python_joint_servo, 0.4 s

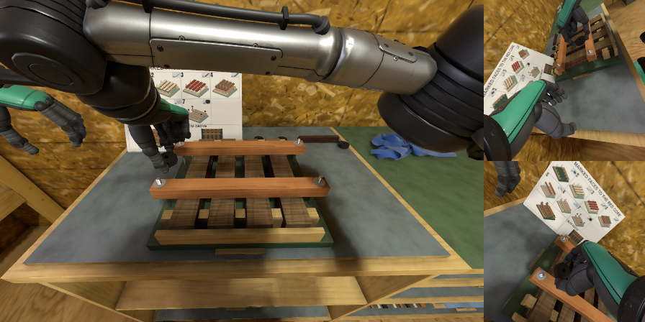R joints 123 2 -83 97 73 -96 87, 440 146 546, 2 -2 -100, 99 10 1, 18, tips 15 24 124, 15 69 125, 6 45 62, -10 42 56, -22 42 51. L joints 73 75 -26 90 111 -100 -44, 473 391 557, 0 0 -100, -44 90 0, 55, tips 15 -12 124, 21 -82 126, 4 -81 125, -13 -82 122, -28 -84 109. Torso joints 167. Base. Head 0 26. Camera 190 1 740, 78 0 -63, 0 -100 0
right.servo_j([2.149, 0.038, -1.446, 1.694, 1.276, -1.669, 1.523])
right.gripper.move(0.018)
right.move_thumb(0.015, 0.024, 0.124)
right.move_index(0.015, 0.069, 0.125)
right.move_middle(0.006, 0.045, 0.062)
right.move_ring(-0.010, 0.042, 0.056)
right.move_little(-0.022, 0.042, 0.051)
left.servo_j([1.266, 1.303, -0.458, 1.567, 1.936, -1.737, -0.772])
left.gripper.move(0.055)
left.move_thumb(0.015, -0.012, 0.124)
left.move_index(0.021, -0.082, 0.126)
left.move_middle(0.004, -0.081, 0.125)
left.move_ring(-0.013, -0.082, 0.122)
left.move_little(-0.028, -0.084, 0.109)
torso.move(0.167)
base.move(0.000, 0.000, 0.000)
head.move(0.000, 0.452)

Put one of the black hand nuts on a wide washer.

right.servo_j([2.147, 0.002, -1.446, 1.678, 1.272, -1.671, 1.549])
right.gripper.move(0.003)
right.move_thumb(0.017, 0.038, 0.121)
right.move_index(0.017, 0.056, 0.122)
right.move_middle(0.007, 0.045, 0.063)
right.move_ring(-0.010, 0.042, 0.057)
right.move_little(-0.021, 0.042, 0.051)
left.servo_j([1.270, 1.303, -0.456, 1.566, 1.938, -1.741, -0.770])
left.move_middle(0.004, -0.082, 0.125)
torso.move(0.166)
